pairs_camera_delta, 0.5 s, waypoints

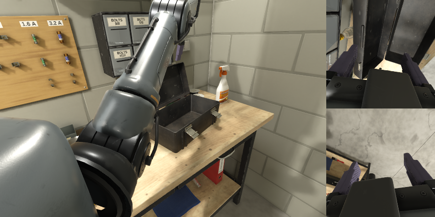R 155 273 -364, 6 89 44, -23 44 -87, 94. L 35 -269 798, -12 79 60, 71 49 -51, 94. Base. Camera 516, -6 -89 -44

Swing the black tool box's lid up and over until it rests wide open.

R: position x=+0 y=+0 z=+0 | L: position x=+25 y=+4 z=-26 rotation rx=-0.4 ry=+0.1 rz=-0.1 | base forward=+0 left=+0 turn_left=+0.0
